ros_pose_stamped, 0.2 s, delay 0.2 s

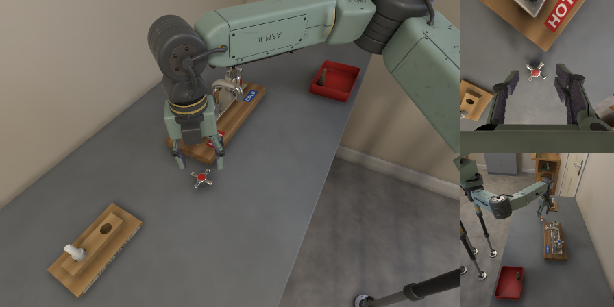R 701 74 837, 0 0 -100, -73 -68 0, 67. Base. Camera 445 286 1243, 40 -50 -77, -80 -60 -3
pose: {position: {x: 0.7012, y: 0.0745, z: 0.8368}, orientation: {x: -0.918, y: 0.397, z: 0.000, w: 0.001}}
gripper: {position: 0.0670}
base: {forward: 0.0000, left: 0.0000, turn_left: 0.000}

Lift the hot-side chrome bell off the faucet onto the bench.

pose: {position: {x: 0.7588, y: 0.0211, z: 0.8883}, orientation: {x: -0.800, y: 0.600, z: 0.002, w: -0.001}}
base: {forward: -0.0001, left: 0.0000, turn_left: 0.000}
